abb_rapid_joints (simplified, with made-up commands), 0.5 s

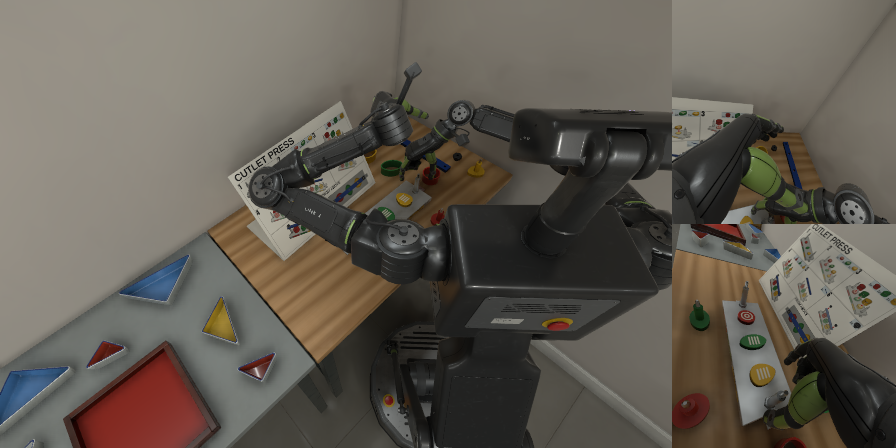R joints 80 4 -81 67 107 -67 -34, 451 130 102, -20 -1 -98, -7 100 1, 50, tips 15 3 124, 15 91 125, 6 44 74, -10 40 66, -22 39 59. L joints 82 62 -48 140 54 -93 135, 453 191 355, 60 -60 -53, -69 -73 4, 96, tips 15 12 123, 21 -106 124, 4 -106 125, -13 -107 122, -28 -104 102. Torso joints 454. Base. Camera -287 291 886, 58 8 -81, 6 -100 -6
T_ROB_R: MoveAbsJ [79.7,4.1,-81.3,66.9,107.3,-67.3,-34.1], v10, fine, tool0;
T_ROB_R: g_MoveTo 49.7;
T_ROB_R: Set_thumb [14.7,2.6,124.4];
T_ROB_R: Set_index [15.2,90.9,125.2];
T_ROB_R: Set_middle [6.4,43.7,74.4];
T_ROB_R: Set_ring [-9.7,39.9,65.6];
T_ROB_R: Set_little [-21.6,39.5,58.9];
T_ROB_L: MoveAbsJ [81.7,62.0,-47.8,140.1,54.2,-92.5,134.6], v10, fine, tool0;
T_ROB_L: g_MoveTo 96.0;
T_ROB_L: Set_thumb [15.0,12.0,123.1];
T_ROB_L: Set_index [21.1,-105.6,124.2];
T_ROB_L: Set_middle [4.0,-106.2,125.3];
T_ROB_L: Set_ring [-12.6,-106.9,121.5];
T_ROB_L: Set_little [-28.2,-104.4,102.2];
Set_torso [454.4];
Set_base [0.0,0.0,0.0];

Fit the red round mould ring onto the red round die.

T_ROB_R: MoveAbsJ [78.8,9.7,-79.9,68.5,107.3,-63.3,-17.9], v80, fine, tool0;
T_ROB_R: g_MoveTo 49.3;
T_ROB_R: Set_thumb [14.4,3.1,124.0];
T_ROB_R: Set_index [14.9,91.0,124.9];
T_ROB_R: Set_middle [6.4,43.7,74.5];
T_ROB_R: Set_ring [-9.8,40.0,65.8];
T_ROB_R: Set_little [-21.6,38.9,59.1];
T_ROB_L: MoveAbsJ [81.7,62.1,-47.7,140.1,54.3,-92.5,134.6], v10, fine, tool0;
Set_base [-0.1,-0.1,0.0];
